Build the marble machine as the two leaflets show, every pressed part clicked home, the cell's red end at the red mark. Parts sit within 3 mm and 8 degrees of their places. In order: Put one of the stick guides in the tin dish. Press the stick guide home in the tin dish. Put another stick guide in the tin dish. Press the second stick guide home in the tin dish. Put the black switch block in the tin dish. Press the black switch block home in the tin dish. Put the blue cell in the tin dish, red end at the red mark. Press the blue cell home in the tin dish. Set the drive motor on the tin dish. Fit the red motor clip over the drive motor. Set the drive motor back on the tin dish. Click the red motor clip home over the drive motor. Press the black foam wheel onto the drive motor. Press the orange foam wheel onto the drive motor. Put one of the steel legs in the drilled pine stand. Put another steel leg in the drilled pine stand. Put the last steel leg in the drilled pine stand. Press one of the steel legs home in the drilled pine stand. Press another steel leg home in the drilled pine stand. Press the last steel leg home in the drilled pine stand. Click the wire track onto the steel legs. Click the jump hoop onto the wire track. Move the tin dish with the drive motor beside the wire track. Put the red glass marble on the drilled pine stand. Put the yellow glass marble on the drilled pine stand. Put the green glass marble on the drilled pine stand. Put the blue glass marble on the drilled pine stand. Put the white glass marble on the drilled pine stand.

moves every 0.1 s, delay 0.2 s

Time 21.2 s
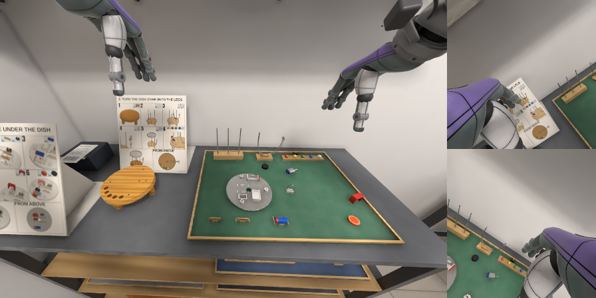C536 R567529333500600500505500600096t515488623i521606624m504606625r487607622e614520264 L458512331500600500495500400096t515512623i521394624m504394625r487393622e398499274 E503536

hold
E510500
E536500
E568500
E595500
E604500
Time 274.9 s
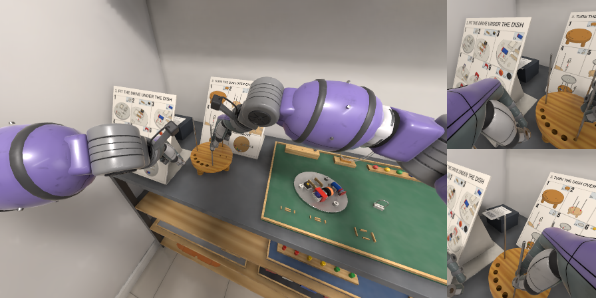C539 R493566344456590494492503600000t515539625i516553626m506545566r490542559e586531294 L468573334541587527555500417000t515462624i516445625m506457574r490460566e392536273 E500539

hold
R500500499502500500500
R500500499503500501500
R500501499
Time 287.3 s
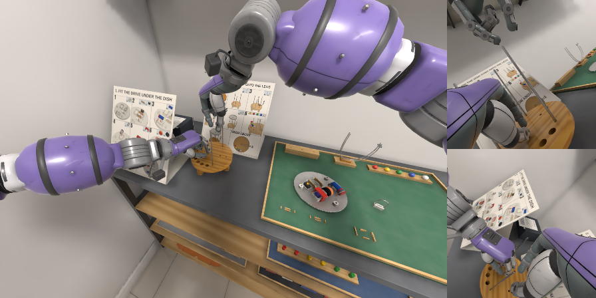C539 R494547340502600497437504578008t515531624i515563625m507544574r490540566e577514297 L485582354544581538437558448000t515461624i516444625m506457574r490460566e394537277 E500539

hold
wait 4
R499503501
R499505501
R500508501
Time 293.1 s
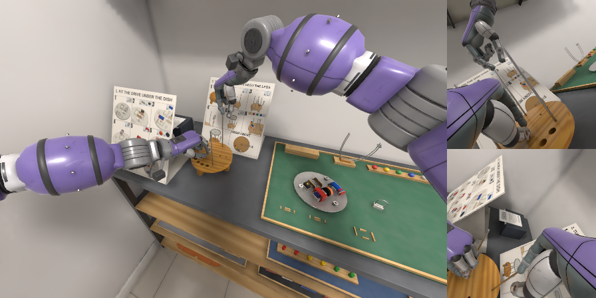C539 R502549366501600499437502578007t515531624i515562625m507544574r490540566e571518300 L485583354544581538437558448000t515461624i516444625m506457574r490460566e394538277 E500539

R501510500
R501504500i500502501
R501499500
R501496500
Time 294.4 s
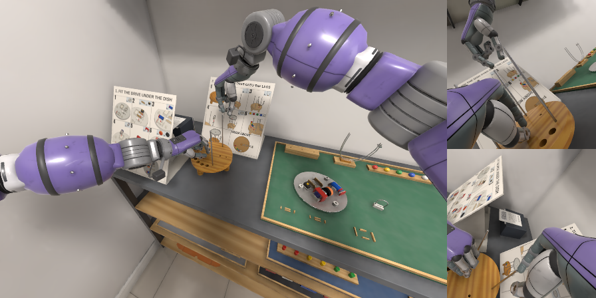C539 R505545366503600497438504579008t515531624i515563626m507544574r490540566e571516299 L485583354545581537437558448000t516461624i516444625m506457574r490460566e394537277 E500539

R556512498500514501500e543504482
R564512497500516501500e546506478 Lt499521503
R566513497500516501500
R566514497500516500500
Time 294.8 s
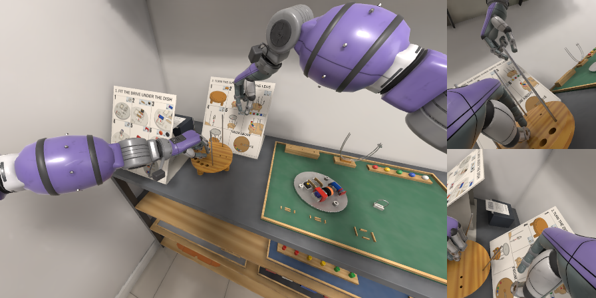C539 R524547365501600498452503588008t515531624i515563626m507544574r490540566e588517292 L485582354544581538437558448000t516461624i516444625m506457574r490460566e394537277 E500539

R565513497500516500500
R559511498500515500500e528505476
R543509499500511500500e518502483
R526505499500507500500
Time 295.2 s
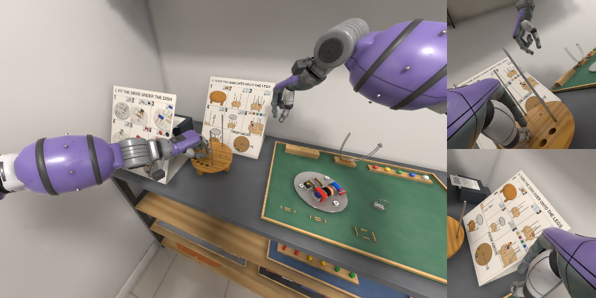C539 R552552363499600498475502597008t515531624i515563626m507544574r490540566e603521281 L485582353544581538437558448000t515461624i516444625m506457574r490460566e394537277 E500539

R512503500
R503502501500501500500
hold
Lt499521504
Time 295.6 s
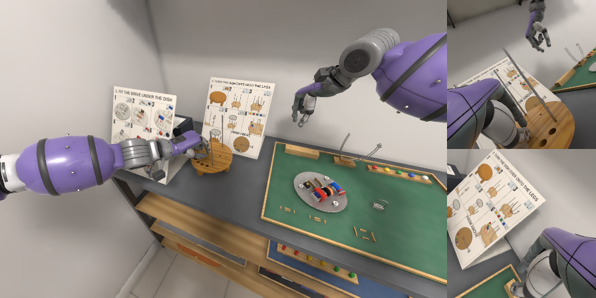C539 R562555363499600499484501599008t515531624i515563626m507544574r490540566e607522278 L485583354544581537437558448000t515461624i516444625m506457574r490460566e394537277 E500539

hold
Rt500496501i500506501m499500504
Rt500483502i500520502m499503520
Rt500468501i505534500m498523542
Rt500463498i505534498m500555545
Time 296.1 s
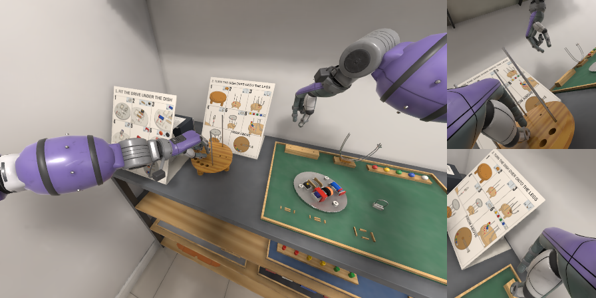C539 R562554363499600499484501599024t515521626i515576628m506544587r490540566e607522278 L485583354544581537437558448000t515461624i516444625m506457574r490460566e394537277 E500539

Rt500473497i506523497m501550530
Ri505511498m502540509 Lt499521503
Rm501518500
hold
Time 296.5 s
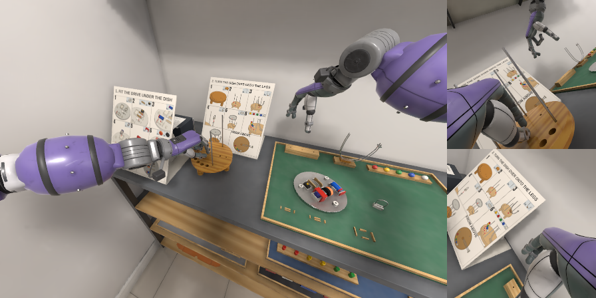C539 R562554363499600499484501599096t515489623i523605624m506601626r490540566e607522278 L485583354544581537437558448000t515461624i516444625m506457574r490460566e394537277 E500539

R501501501t500506501i500495501m500498499
R509501500500502500500t500512501i500489501m500490499
R520501499500505500500t500515501i500485501m500488500
R539500499500510500500t500512500i500488500m500487500
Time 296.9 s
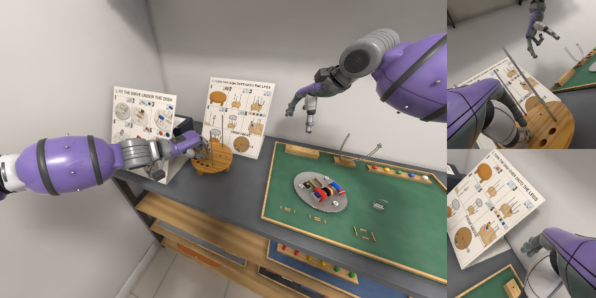C539 R564555363499600499485501599091t515494624i523600625m506601625r490540566e607522277 L485583354545581537437558448000t515461624i516444625m506457574r490460566e394537277 E500539

R555500498500514501500t500512500i500488500m500487500
R565501497500516501500t500513500i500488500m500488500e517500477
R568502497500517501500t500514500i500488500m500488500
R563507498501516500500t500511500i500488500m500488500
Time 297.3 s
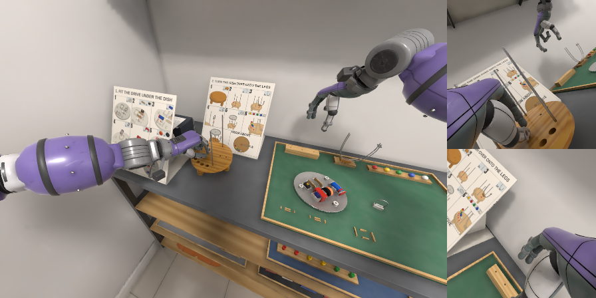C539 R586555361497600499504501600058t515511624i524583625m506585625r490540566e613523270 L485583354544581537437558448000t515461624i516444625m506457574r490460566e394537277 E500539

R557516498501515500500t500509500i500488500m500488500
R546533499500512500500t500508500i500495500m500490500
R536550499500509500500t500502500i500495500m500495500
R529559499500507500500t500503500m500497500e504515493
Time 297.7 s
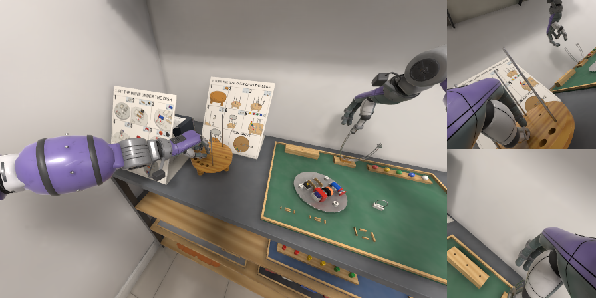C539 R610562360496600501526500597032t515523625i524569626m506570625r490540566e617526263 L485582354544581537437558448000t515461624i516444625m506457574r490460566e394537277 E500539

R524558499501506500500t500502499i500496499e503513494
R517544500501505500500t500501500i500499500
R511530500500503500500t500502500i500498500m500499500
R505513501t501506499i500497500m500497499r500500498
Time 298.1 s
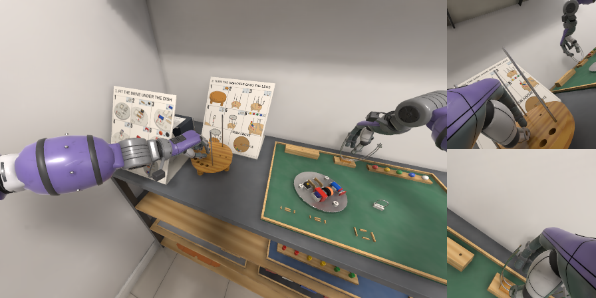C539 R621585360496600501534500594026t515526624i524566625m506567625r490540566e618531261 L485582353544581537437558448000t515461624i516444625m506457574r490460566e394537277 E500539

R502505500t500501500i500501500m500499500r500500501
Ri500502500r500500501
hold
Rm500501500
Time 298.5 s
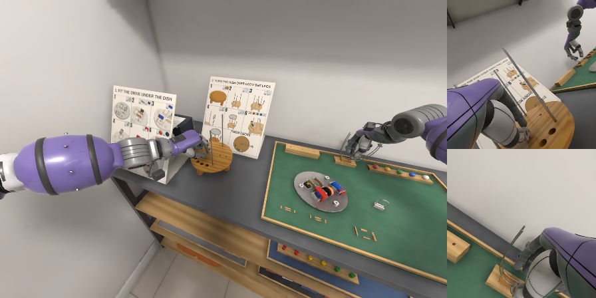C539 R622588359496600501535500594024t515527624i524567625m506566625r490540566e618533261 L485582353544581537437558448000t515461624i516444625m506457574r490460566e394537277 E500539

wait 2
R499503501500501500500 Lt499521503
R499506501
R499511501500501500500
R499514501
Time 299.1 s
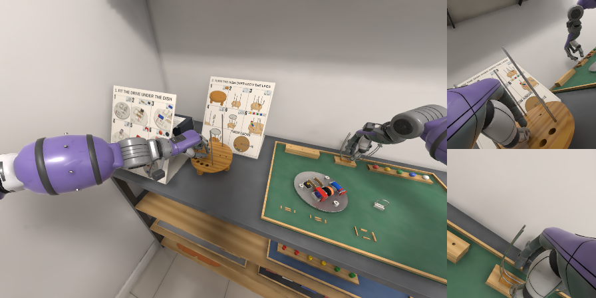C539 R622589360496600502536500593025t515527624i524567625m506567625r490540566e618533261 L485582353544581537437558448000t515461624i516444625m506457574r490460566e394537277 E500539

R499512501500501500500
R500508501500501499500
R500505501
R499502501
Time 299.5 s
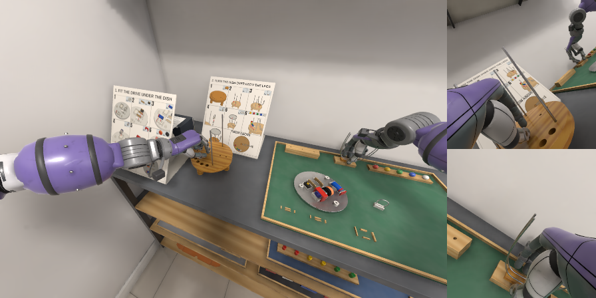C539 R622594360497600502538500593025t515527624i524567625m506567625r490540566e618535262 L485582353544581537437558448000t515461624i516444625m506457574r490460566e394537277 E500539

hold
Rt500502500i500498500m500498500
Rt500505500i500495500m500496500
Rm500501500
Rt500504500i500495500
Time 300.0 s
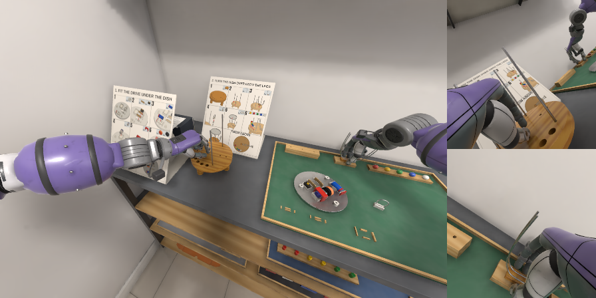C539 R622594360497600502538499593022t515529624i524565625m506566625r490540566e618535262 L485582353544581537437558448000t515461624i516444625m506457574r490460566e394537277 E500539

Rt500501500
Rt500503499i500498499m500497500r500500499
R500501501t501506498i499496498m500495499r500500497
R500497501
R500493500r500500497 Lt499520504
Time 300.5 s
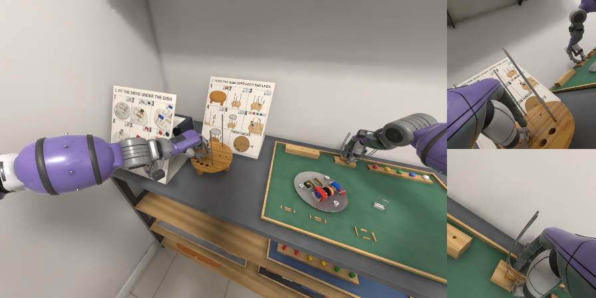C539 R622594360497600502538499593017t515532624i523562625m506566625r490540564e618535262 L485582353544581537437558448000t515461623i516444625m506457574r490460566e394537277 E500539

R500489501t501506498r500500497
R500490501t501507498i500496499
R500494501t501508498i500495499m500498499r500500497
Ri499494499m500497499r500501497
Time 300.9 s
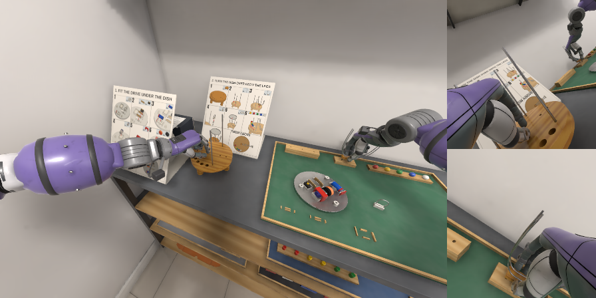C539 R622590360497600502538500593015t515533623i523562625m506564624r490540561e618534262 L485582353545581537437558448000t515461624i516444625m506457574r490460566e394537277 E500539

hold
Rt501509498i499494498r500501498
R499499500i499494498m500497499r500501498
R496491500
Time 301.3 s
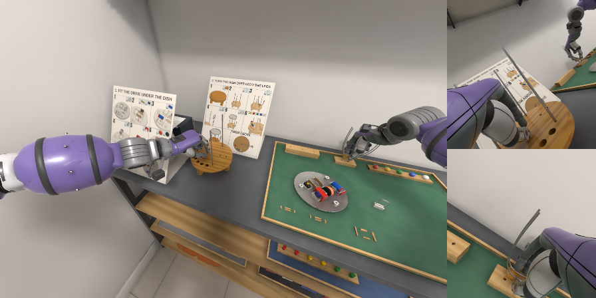C539 R622589360497600502538500593014t515533624i524562625m506563624r490542558e618533262 L485582353545581537437558448000t515461624i516444625m506457574r490460566e394537277 E500539

R491480501
R483464500r500501499 Lt498520503
R474454499
R460459499e498485504
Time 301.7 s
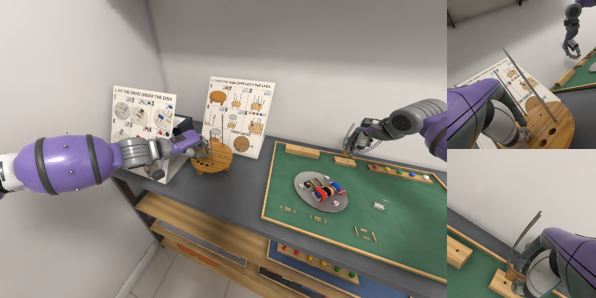C539 R618581360497600502538499593014t515533624i523562625m506563624r490542556e618531261 L485582353545581537437558448000t515461624i516444625m506457574r490460566e394537277 E500539

R447473499e495488509
R437487498500499500500e493494512
R432497498e489498518
R428501498500499500500e484499525 Lt499521503
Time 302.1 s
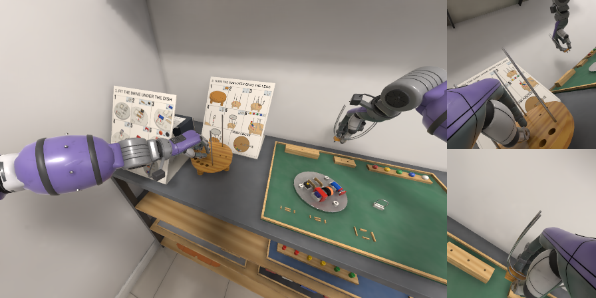C539 R597568359497600503537499593014t515533624i523562625m506563624r490543556e617527264 L485582353545581537437558448000t515461624i516444625m506457574r490460566e394537277 E500539

R430502498500499499500e482499526
R428501497e476500531
R428500497501499500500e471498533
R429500497e466497534
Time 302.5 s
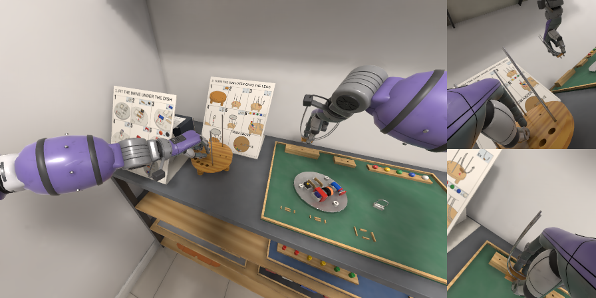C539 R562568357498600504536497593014t515533624i523562625m506563624r490543556e608526276 L485582353544581537437558448000t515461624i516444625m506457574r490460566e394537277 E500539

R428501497e460497535
R429501498500499500500e456498533
R429501498501499499500e451499531
R430506497e449501527
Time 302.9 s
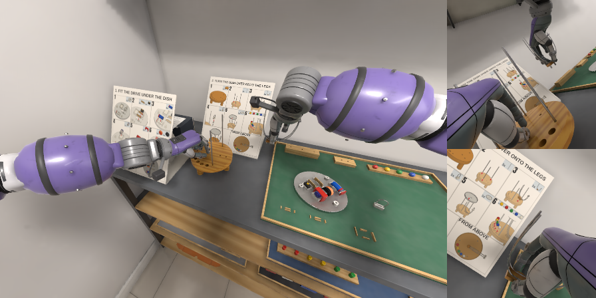C539 R531568355498600505535496594014t515533624i523562625m506563624r490543556e592525291 L485582353544581537437558448000t515461624i516444625m506457574r490460566e394537277 E500539

R434513497501499500500e446505523
R447524498e457511515
R461532499
R479523500
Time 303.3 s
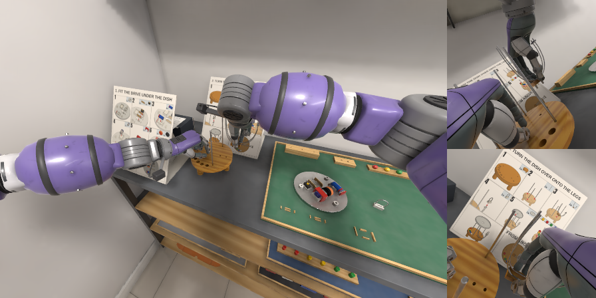C539 R507574354499600506534495594014t515533624i523562625m506563624r490543556e570528300 L485583354545581537437558448000t515461624i516444625m506457574r490460566e395537277 E500539

hold
hold
hold
hold
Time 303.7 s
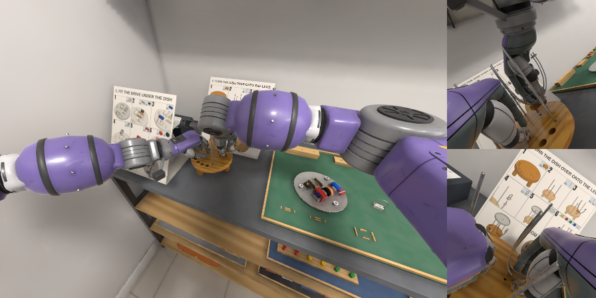C539 R501579354499600506534495594014t515533624i523562625m506563624r490543556e565531302 L485583354544581537437558448000t515461624i516444625m506457574r490460566e394537277 E500539

R500504501499501500500
R500506500498502499500
R499506500
hold
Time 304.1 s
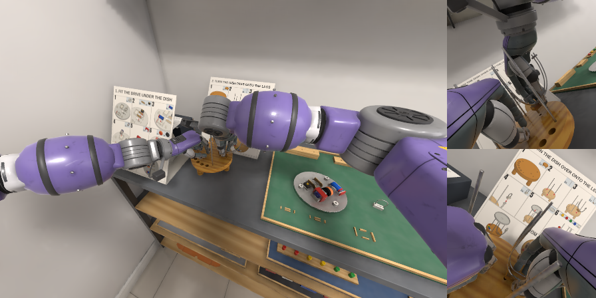C539 R502580354499600505536496593014t515533624i523562625m506563624r490543556e564531302 L485583353544581537437558448000t515461624i516444625m506457574r490460566e394537277 E500539

R500502501
hold
R500501501
R501501501
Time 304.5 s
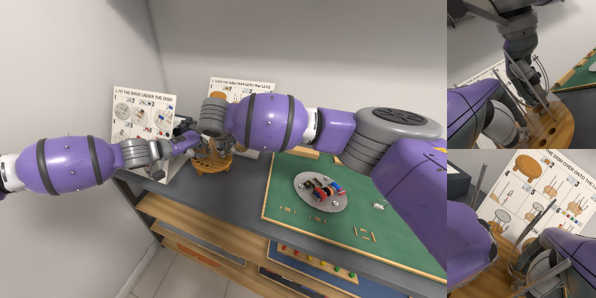C539 R501581354499600504536496593014t515533624i523562625m506563624r490543556e564532302 L485583353544581537437558448000t515461624i516444625m506457574r490460566e394537277 E500539

R501502501
hold
R500502501
R500502501 Lt498521503
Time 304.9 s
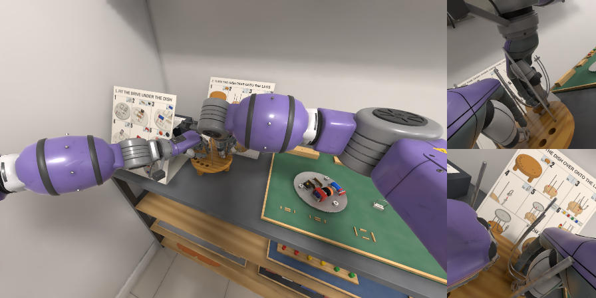C539 R502582354499600504536496593014t515533624i523562625m506563624r490543556e564532302 L485583354545581537437558448000t515461624i516444625m506457574r490460566e394537277 E500539

hold
hold
hold
R499502501500500498500
R499503501500499496500
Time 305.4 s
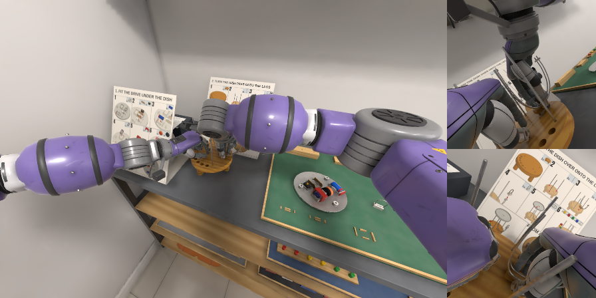C539 R502582354499600504536496593014t515533624i523562625m506563624r490543556e564532302 L485583354545581537437558448000t515461623i516444625m506457574r490460566e394537277 E500539

hold
R500502501t502507498i500495499m500498500
Rt501502500i500498500m500499500
Rt500499500i500501500m500501500 Lt499521504
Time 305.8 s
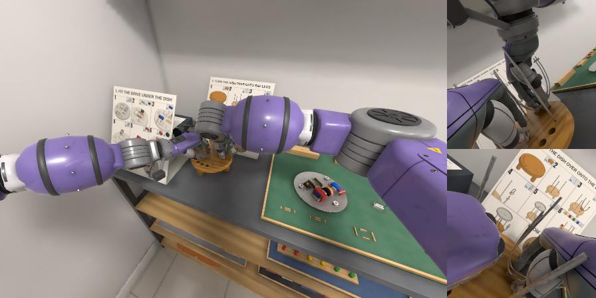C539 R501583354503600504535495594014t515533624i524562625m506563624r490543556e563532302 L485583353545581537437558448000t515461623i516444625m506457574r490460566e394537277 E500539

Rt500499500i499501500m500502500
Rt500498500i500502500m500502500
Rt500498500i500502500m500502500
Rt500497500m500500499
Rm500499500
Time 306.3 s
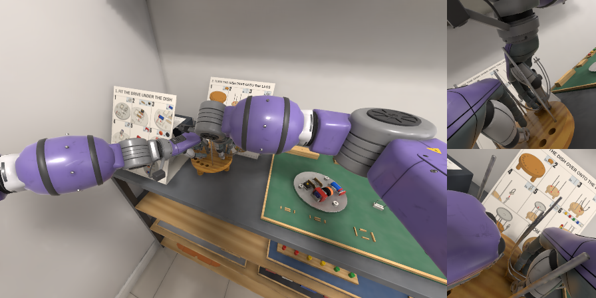C539 R501583354503600504535495594019t515531624i524564625m506566624r490543556e563532302 L485582354545581537437558448000t515461624i516444625m506457574r490460566e394537277 E500539

hold
R500499501m500499500
R500495501t499497501
R498492502498498501500t500497500i500501500r500499502
R497492502496496503500m500501501r500499505
R498496502496497502500i500501500m500502501r500499505 Lt499520503
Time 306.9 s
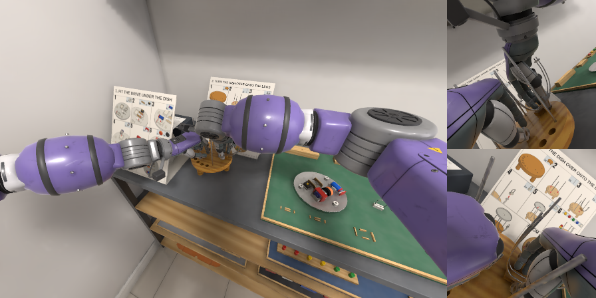C539 R501581354503600504535495594021t515528624i524565625m506564624r490543556e563531302 L485582353545581537437558448000t515461624i516444625m506457574r490460566e394537277 E500539

Ri500501500r500499505
Rr500499505
R499500501t500502500i500497500m500498500r500499505
Rt500504500i500495500m500496500
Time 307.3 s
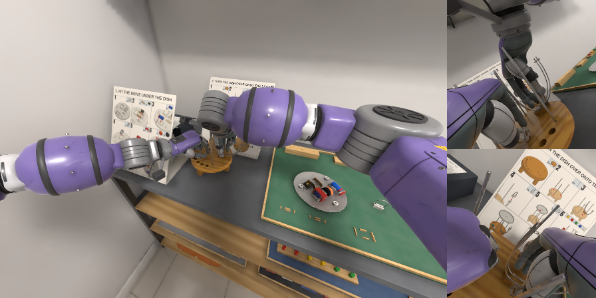C539 R501580354500600500531500595024t515527624i524566625m506566625r490541563e563531302 L485583353544581537437558448000t515461623i516444625m506457574r490460566e394537277 E500539

Ri500495500m500496500
Rt500503500i500494500m500496500 Lt499520504
Rt500503500i500494500m500496500
Rt500503500m500496500
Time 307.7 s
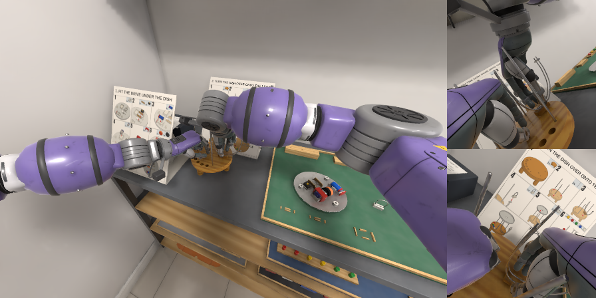C539 R501580354500600500531500595016t515531624i524561626m506562625r490541566e563531302 L485583353544581537437558448000t515461623i516444625m506457574r490460566e394537277 E500539

Rt500503500m500496500
Rt500503500
Rt500503500
Rt500501500
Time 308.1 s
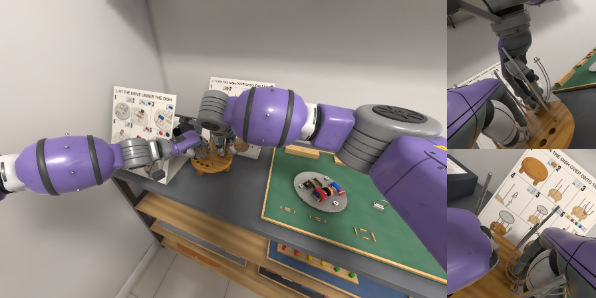C539 R501580354500600500531500595007t515534624i524556626m506557625r490541566e563531302 L485582353544581537437558448000t515461624i516444625m506457574r490460566e394537277 E500539

Rt500504499i499497499m500497499r500500498
R500503501t500499500i500500499m500500501r500499500
R500505501t500503499i500498499m500499499r500500499
R500506501t500507498i500498499m500497498r500500498
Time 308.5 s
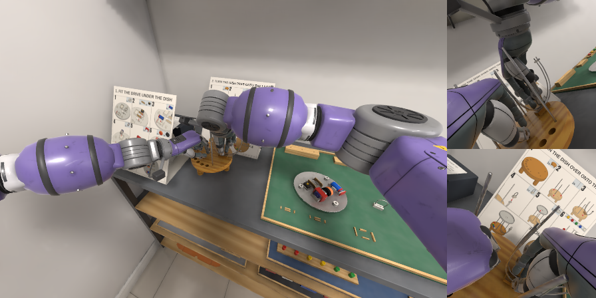C539 R501580354500600500531500595003t516537624i523554625m506555625r490540565e563531302 L485582353544581537437558448000t515461624i516444625m506457574r490460566e394537277 E500539

R500507500t501509498i499496499r500500497
R500508500t501507498i499496499m500496499r500500497
R500510500r500500497
R500513500r500500497
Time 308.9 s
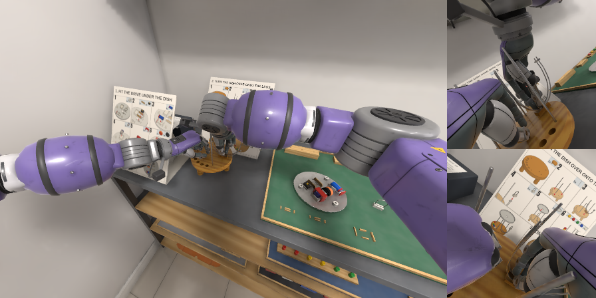C539 R501581355500600501531499595000t516541623i523552624m507554624r490540562e563532302 L485583354544581538437558448000t515461624i516444625m506457574r490460566e394537277 E500539

R500514500r500500497
R500515499m499497499r500501497
Lt499521503
hold
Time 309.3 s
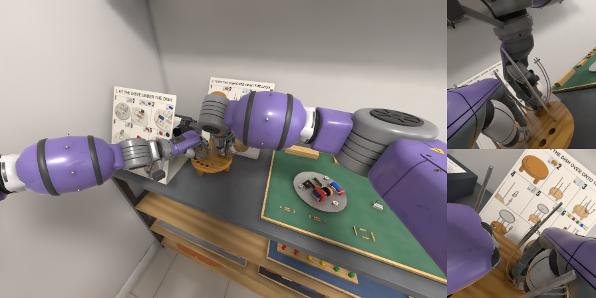C539 R501581355500600501532499595000t515541623i523552624m506554624r490541558e563532302 L485583354544581538437558448000t515461624i516444625m506457574r490460566e394538277 E500539

R500514499r500501498
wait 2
R500511499t501505499i500499500m500498499
R500508499t500501500i500502501m500501500r500499504e501499500
R500502499t500496501i501506501m500504501r500500507
R500495499t500494502i501507501m500504501r500499507
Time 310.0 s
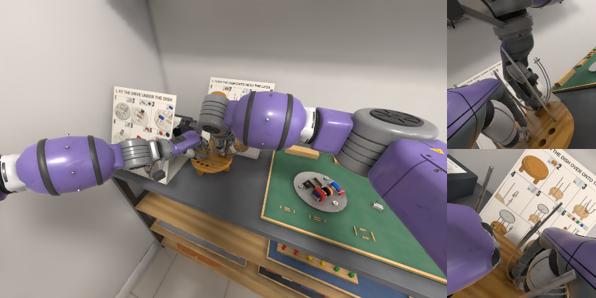C539 R501581355500600501532499595000t515541623i523552624m506555624r490542557e563531302 L485582354545581538437558448000t515461624i516444625m506457574r490460566e394537277 E500539

R500486500t500494502i501506501m501504501r500499506
R500476501 Lt499521503
R499462501t500499500m500501500
R499450501i500499500e498473499
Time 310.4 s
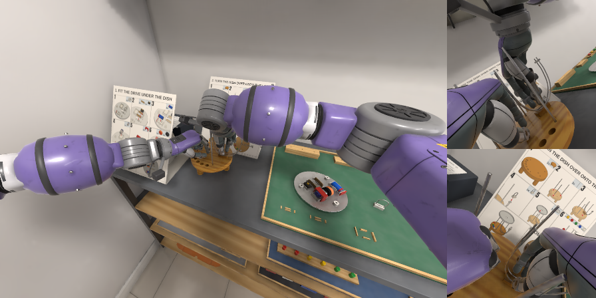C539 R501575354500600500531500595009t515535625i524559625m507559625r490540565e563528302 L485582353545581537437558448000t515461624i516444625m506457574r490460566e394537277 E500539

R500448501i500499500e497468498
R501453500500500500500t500497500i500502500m500502500
R508470498t500494500i500506500m500506500
R518490495500501500500
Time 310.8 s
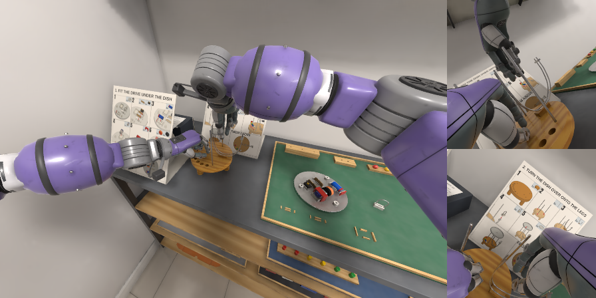C539 R501554354500600500531500595010t515534624i524559625m506560625r490540566e562516301 L485582353545581537437558448000t515461623i516444625m506457574r490460566e394537277 E500539

R535507489500503500500
R550516483500505500500m500501500
R559519479499505500500e555511480
R561520478499505500500e556511474
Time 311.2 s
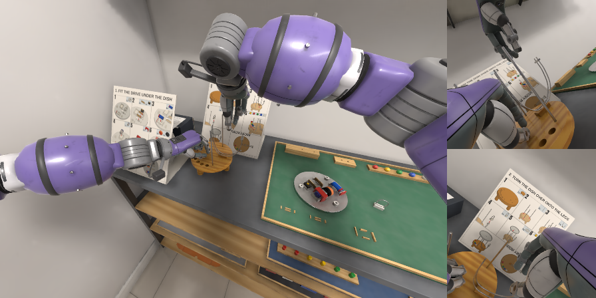C539 R512553350500600501534499594021t515529624i524564625m506565625r490540566e576518298 L485582353545581537437558448000t515461623i516444625m506457574r490460566e394537277 E500539

R562521478499505500500e554513469
R561521479499505500500e551513464
R562520479499506500500e549511458
R562520478499506500500e544511454 Lt499520504
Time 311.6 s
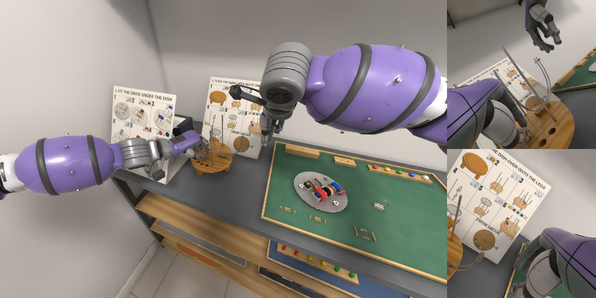C539 R542562339500600501542500591021t515529624i524565625m506565625r490540566e600523284 L485582353545581537437558448000t515461623i516444625m506457574r490460566e394537277 E500539

R563518477499506499500e541509449
R562515477499505499500e536507445
R563514478500505500500e530504442
R563513478500505500500e524502440
